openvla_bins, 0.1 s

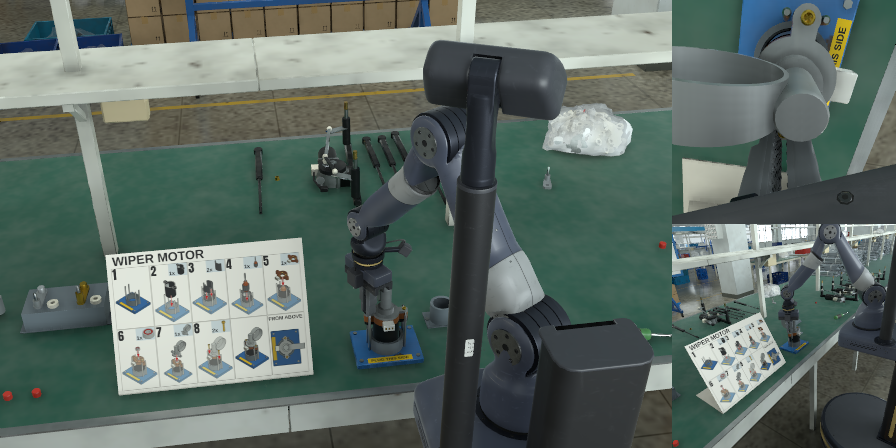R 71 183 1745, 2 85 53, 57 42 -71, 8. Base. Camera 1200, -2 -85 -53

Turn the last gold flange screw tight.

128 128 128 129 164 150 0 128 128 128
